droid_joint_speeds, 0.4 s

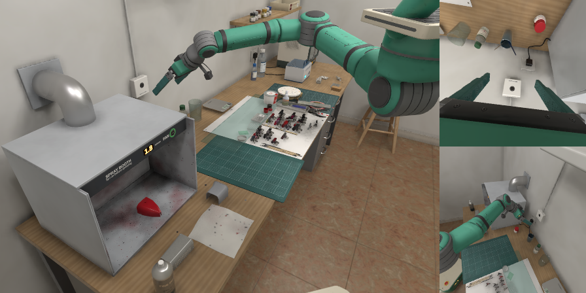R joints 3 98 -96 96 -121 56 -118, 658 535 315, 50 50 -71, -70 71 0, 128. Camera -476 597 770, 80 -20 -56, -24 -97 1

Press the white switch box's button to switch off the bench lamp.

[0.00, 0.00, 0.00, 0.00, 0.00, 0.00, 0.01, 0.00]
